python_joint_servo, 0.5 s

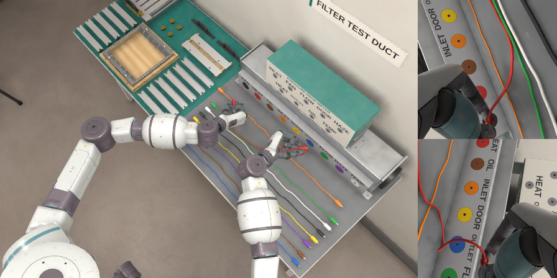R joints 119 27 -80 83 20 -60 0, 1042 -95 137, 67 -58 -47, 67 74 3, 1, tips 20 42 153, 24 71 155, 9 56 78. L joints 114 38 -82 87 18 -63 -7, 1016 256 66, 57 73 -39, -73 66 16, 0, tips 20 -44 153, 24 -73 154, 8 -56 78. Torso joints 268. Base. Camera 546 -370 1479, 18 37 -91, 75 -65 -12
right.servo_j([2.077, 0.475, -1.402, 1.444, 0.348, -1.051, 0.005])
right.gripper.move(0.001)
right.move_thumb(0.020, 0.042, 0.153)
right.move_index(0.024, 0.071, 0.155)
right.move_middle(0.009, 0.056, 0.078)
left.servo_j([1.998, 0.666, -1.427, 1.516, 0.310, -1.092, -0.126])
left.gripper.move(0.000)
left.move_thumb(0.020, -0.044, 0.153)
left.move_index(0.024, -0.073, 0.154)
left.move_middle(0.008, -0.056, 0.078)
torso.move(0.268)
base.move(0.000, 0.000, 0.000)

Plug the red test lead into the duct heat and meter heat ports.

right.servo_j([2.147, 0.425, -1.420, 1.432, 0.586, -0.828, -0.241])
right.gripper.move(0.000)
right.move_thumb(0.023, 0.064, 0.146)
right.move_index(0.028, 0.049, 0.147)
right.move_middle(0.009, 0.055, 0.079)
left.servo_j([2.067, 0.740, -1.495, 1.530, 0.603, -0.795, -0.498])
left.move_thumb(0.023, -0.064, 0.146)
left.move_index(0.027, -0.054, 0.147)
torso.move(0.267)
